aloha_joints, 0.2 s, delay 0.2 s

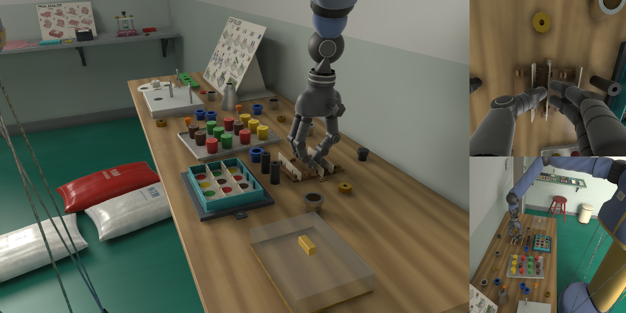R joints 87 47 -120 93 -60 -1 -26, 721 -373 38, -7 2 -100, -95 30 7, 3, tips 0 -13 176, 15 13 178, -15 13 178. Torso joints 885. Camera 92 -931 460, 52 73 -45, 80 -60 -4
[1.512, 0.816, -2.090, 1.632, -1.048, -0.015, -0.461, 0.02, 0.000, -0.013, 0.176, 0.015, 0.013, 0.178, -0.015, 0.013, 0.178, 0.885]

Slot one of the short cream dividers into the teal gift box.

[1.510, 0.816, -2.090, 1.633, -1.046, -0.018, -0.460, 0.00, 0.000, -0.010, 0.176, 0.015, 0.008, 0.178, -0.015, 0.008, 0.178, 0.885]
